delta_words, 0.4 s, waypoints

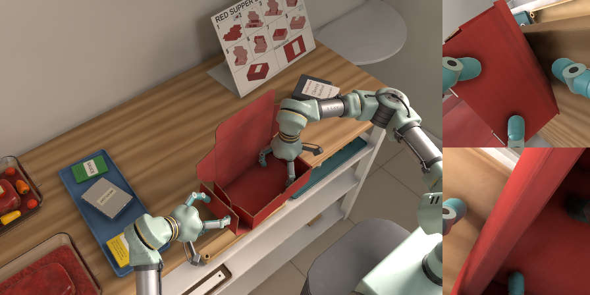R 178 1041 752, -2 100 -2, -75 -2 -67, 100, tips 0 -58 147, 50 29 147, -50 29 146. L -35 971 547, 60 59 54, -44 81 -40, 73, tips 0 45 146, 39 -22 147, -38 -22 147. Base. Camera 1058, -1 78 63, 100 1 0

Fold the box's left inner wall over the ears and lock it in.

R down 12 tipaway 1 tipright 1 open 3t500500500i500503501m497502501 L right 40 up 3 away 36 tipaway 0 open 1t500500500i500500500m500500500 B500500500
